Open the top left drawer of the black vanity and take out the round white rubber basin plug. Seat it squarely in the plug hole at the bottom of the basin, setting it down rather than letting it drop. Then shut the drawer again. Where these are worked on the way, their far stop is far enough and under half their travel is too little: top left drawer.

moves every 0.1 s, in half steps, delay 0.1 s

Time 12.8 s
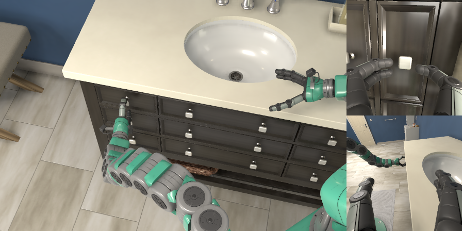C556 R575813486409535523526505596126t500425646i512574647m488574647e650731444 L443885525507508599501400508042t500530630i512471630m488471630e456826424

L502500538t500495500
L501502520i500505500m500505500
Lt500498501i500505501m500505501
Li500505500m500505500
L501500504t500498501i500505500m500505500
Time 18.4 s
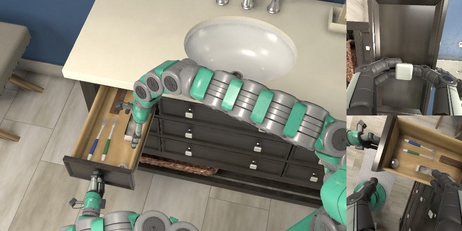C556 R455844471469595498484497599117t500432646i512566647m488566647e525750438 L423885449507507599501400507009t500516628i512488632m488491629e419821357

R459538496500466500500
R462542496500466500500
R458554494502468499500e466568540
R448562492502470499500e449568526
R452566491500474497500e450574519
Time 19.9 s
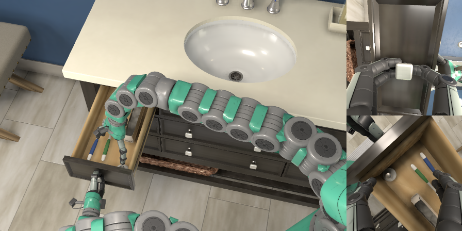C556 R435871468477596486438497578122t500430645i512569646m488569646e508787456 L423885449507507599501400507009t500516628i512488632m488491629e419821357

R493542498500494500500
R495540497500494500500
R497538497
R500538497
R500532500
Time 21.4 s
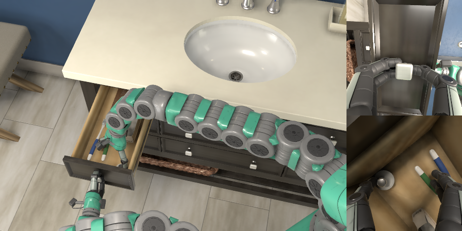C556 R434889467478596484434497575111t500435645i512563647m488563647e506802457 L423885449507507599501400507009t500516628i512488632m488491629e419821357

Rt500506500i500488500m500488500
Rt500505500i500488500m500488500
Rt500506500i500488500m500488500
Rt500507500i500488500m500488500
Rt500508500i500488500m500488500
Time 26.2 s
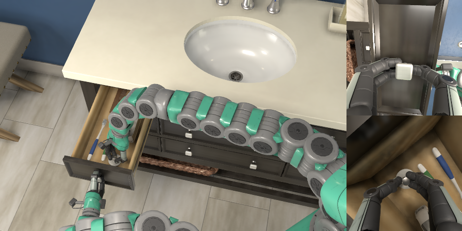C556 R436887466478596484434497575008t500488644i512511646m488515646e508798457 L423885449507507599501400507009t500516628i512488632m488491629e419821357

R512422508500502500500
R523408514500504500500
R534406524500508500500e535420507
R543406531499510498500
R549412532499510498500
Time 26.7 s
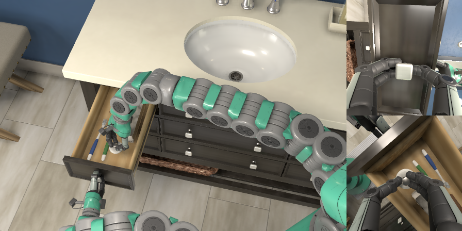C556 R441866470476596486437496578008t500488644i512511646m488515646e513780457 L423885449507507599501400507009t500516628i512488632m488491629e419821357

R547410533499510498500
R551412538499510498500
R557420541499510498500
R564428543499512498500
R569438549500516500500
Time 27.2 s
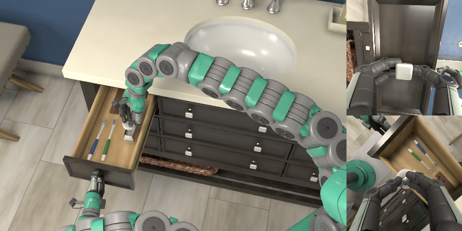C556 R455842479476596488445497584008t500488644i512511646m488515646e525758457 L423885449507507599501400507009t500516628i512488632m488491629e419821357

R576446554500524500500
R578458554499532498500
R583470555499534498500
R585478559499534498500
R585484559500532497500
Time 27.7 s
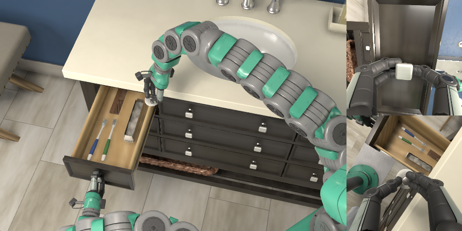C556 R476829494473596494467497594008t500488644i512511646m488515646e538741457 L423885449507507599501400507009t500516628i512488632m488491629e419821357

R585486561502532499500
R586490560502532499500
R585488559500532497500
R585486559500532497500
R588488559502532499500
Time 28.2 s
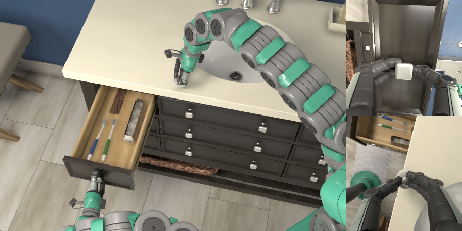C556 R499825511473596502498497600008t500488644i512511646m488515646e551733461 L423885449507507599501400507009t500516628i512488632m488491629e419821357

R588492559500532500500
R586494560500532500500
R581502560502534499500
R578514557502536499500
R574528552499534498500
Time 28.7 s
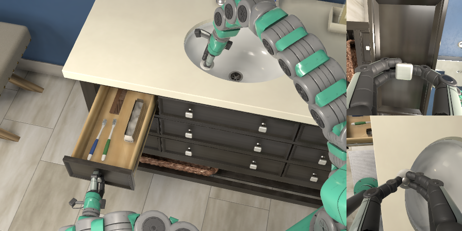C556 R523823528475596510529497596008t500488644i512511646m488515646e565730468 L423885449507507599501400507009t500516628i512488632m488491629e419821357

R569542546499532498500
R564560543502528499500
R555572539503522500500
R546584532502518499500
R537590524502518499500
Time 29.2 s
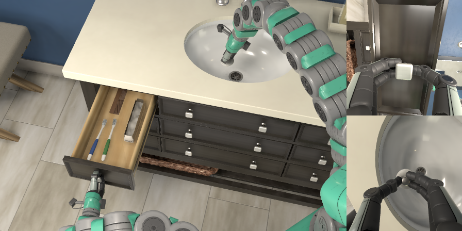C556 R541837541478596516554498584008t500488644i512511646m488515646e574738477 L423885449507507599501400507009t500516628i512488632m488491629e419821357

R526586515500514500500t500521489m500481491
R518574511500512500500
R511554509502508499500
R507538505502506499500
R504520502
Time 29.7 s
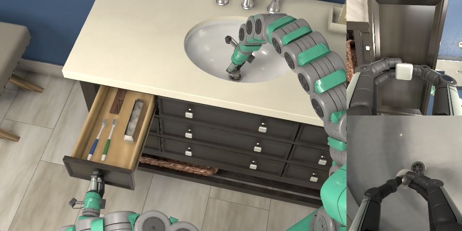C556 R548858545481596519564498577008t500488644i512511646m488515645e576751485 L423885449507507599501400507009t500516628i512488632m488491629e419821357

hold
R500500500
hold
R501502502
R505514515
R509530529
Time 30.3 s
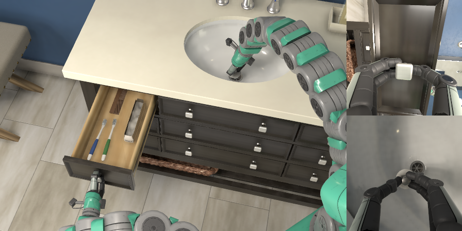C556 R549861546482596519565497576008t500488644i512511646m488515645e576753485 L423885449507507599501400507009t500516628i512488632m488491629e419821357

R513542539
R515546545
R516546539
R512538532
R507532518
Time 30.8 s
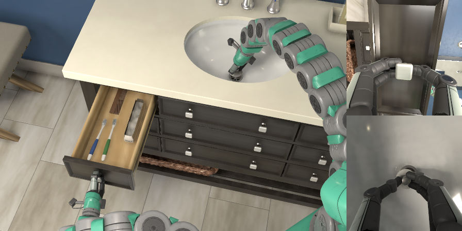C556 R553872557482597519565498576008t500488644i512511646m488515645e580765495 L423885449507507599501400507009t500516628i512488632m488491629e419821357

R502534506
R500530503
R501524502
R500520500503500500500
R499520498
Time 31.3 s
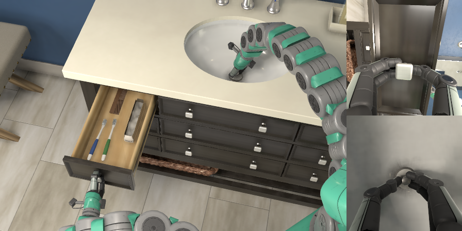C556 R554880559482596519565497576008t500488644i512511646m488515645e581772499 L423885449507507599501400507009t500516628i512488632m488491629e419821357

R499520498e503520500
R500522497
R500520497
Rt500523488m500483494
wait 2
R499510498t500512495i500491497m500491498
R500502500t500499500i500499500m500499500
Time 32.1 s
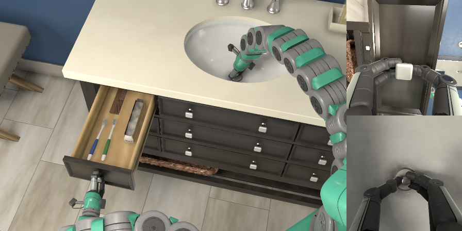C556 R553882559482596521565496575007t500488644i512511645m488514644e581775498 L423885449507507599501400507009t500516628i512488632m488491629e419821357

R500500500i500501500m500501500
Rt500499500m500501499
Rt500499499i500502499m500501499
Rt500498500i500502500m500502500
Rt500490501i500510501m500509501
Ri500513501m500512501
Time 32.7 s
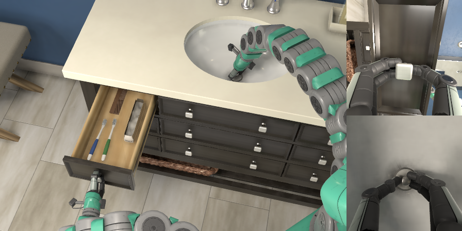C556 R553882559482596520565497576013t500485644i512513645m488517645e581775498 L423885449507507599501400507009t500516628i512488632m488491629e419821357

Ri500512501m500513502 L507502518
R500498500i500505501m500512502 L513502542
R501482502i500500501m500509502 L520502572
R503458500m500504501 L526502594
R508430493m500496500 L529502607
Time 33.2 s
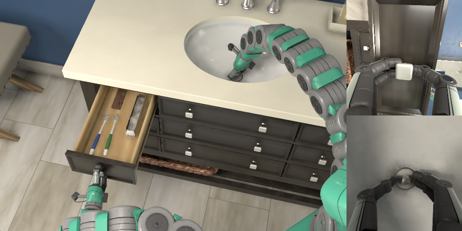C556 R553880559482596520565497576036t500475645i512525647m488531647e581773498 L425885457507507599500400507009t500516628i512488632m488492629e422821365

R515412484t500497500i500502500 L530502611
R522404476t500491500i500508500m500501500 L530502611
R526400472t500486500i500514500m500509500 L529502610
R528402471497500500500t500483500i500517500m500515500 L530502611
R529402469t500482500i500518500m500518500 L529502610
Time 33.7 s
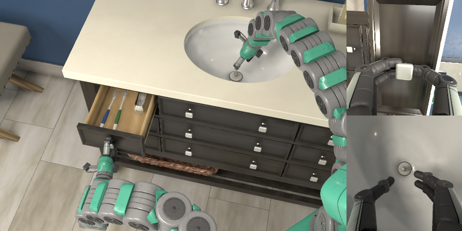C556 R558857554482596521565496575046t500468646i512531647m488532647e583753489 L433885486508507599500400507009t500516628i512488632m488492629e435821394

R528414471t500481500i500519500m500519500 L529502610
R523422478t500482500i500519499m500519499 L529502610
R517442483t500481500i500519499m500519499 L527502604
R514456488t500481500i500515500m500518500 L526502594
R508474493t500485500i500512501m500515500 L520502578
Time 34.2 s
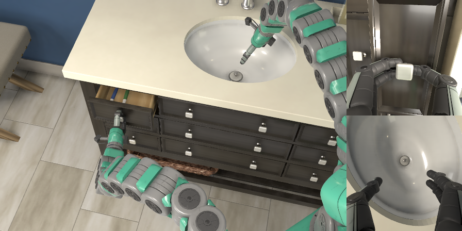C556 R564834547482596520565497576101t500440646i512558647m488559647e587735479 L440885515508507599500400507008t500516628i512489632m488492628e451825419

Rt500492500i500510500 L516502558i500514491
Rt500496499 L512500545t500489495i500509493m500505497
L510500536t500500499i500496497m500492501
L507500523t500511502i500484499m500482502
R500500500 Lt500514500m500483502
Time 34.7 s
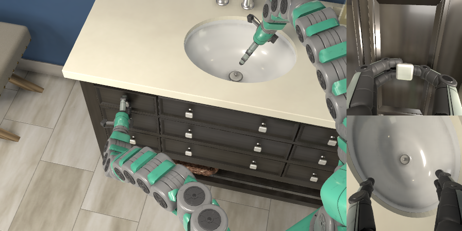C556 R565831546482596520565497576126t500425646i512574647m488574647e588733478 L444885531508507599500400507008t500515628i512488632m488492628e459830429

L501500502t500518503i500485499m500482503
Lt500516502i500491500m500481502
Lt500517504i500495500m500482502
Lt500516503i500498500m500484502
Lt500516504
